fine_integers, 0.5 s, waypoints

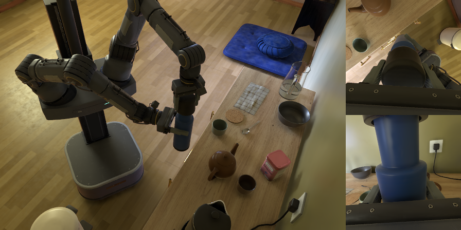R 543 298 181, 71 71 0, 71 -71 0, 72. L 530 284 305, 0 0 -100, -12 -99 0, 72. Camera 1129 -126 1062, -57 34 -75, 46 89 5
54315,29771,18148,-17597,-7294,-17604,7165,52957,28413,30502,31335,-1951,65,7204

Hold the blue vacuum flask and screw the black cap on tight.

54311,29761,18256,-17592,-7293,-17609,6169,52977,28400,25926,31323,-2020,31,6206
